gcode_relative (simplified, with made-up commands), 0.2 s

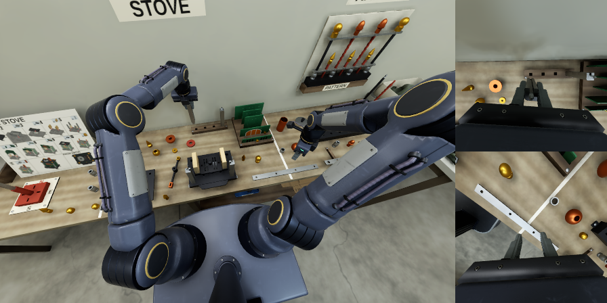R 341 -408 142, 0 0 -100, 71 -71 0, 38. L 683 56 215, 26 -3 -96, -11 -99 0, 22. Base. Camera 42 -15 757, 52 -11 -85, -20 -98 0

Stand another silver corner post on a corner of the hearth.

T2 G91 G1 X-34.8 Y5.7 Z23.4 A-0.1 B0.1 C-13.1 S0.6
